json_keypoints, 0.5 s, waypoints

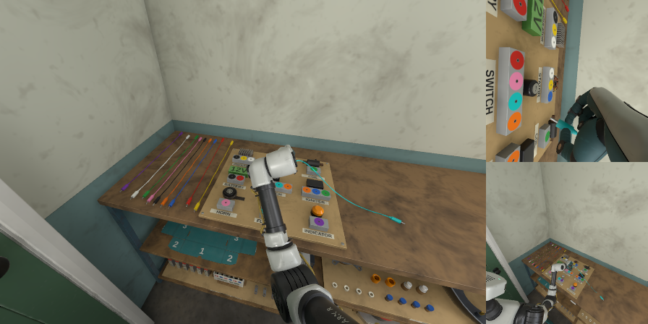R 581 -370 112, 10 -74 -67, 99 11 3, 1, tips 18 34 106, 19 56 108, 7 45 63, -10 43 56, -22 42 51. Base. Head -16 34. Camera 109 -28 559, 76 -23 -61, -28 -96 2
{"arm": {"points": [569.2, -280.9, 192.3, 570.8, -370.8, 112.1, 591.4, -368.5, 112.7], "thumb": [18.0, 34.5, 106.5], "index": [18.7, 55.9, 108.3], "middle": [6.6, 44.6, 62.7], "ring": [-10.3, 43.2, 55.9], "little": [-22.2, 42.0, 50.7]}, "base": [0.0, 0.0, 0.000], "head": [-0.285, 0.596]}

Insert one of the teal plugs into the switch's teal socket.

{"arm": {"points": [573.1, -260.4, 145.8, 581.3, -349.4, 65.1, 600.9, -346.0, 65.9], "thumb": [19.5, 47.4, 99.4], "index": [21.5, 41.9, 99.1], "ring": [-10.6, 42.7, 55.8], "little": [-21.8, 42.0, 50.6]}, "base": [0.1, 0.0, 0.000]}
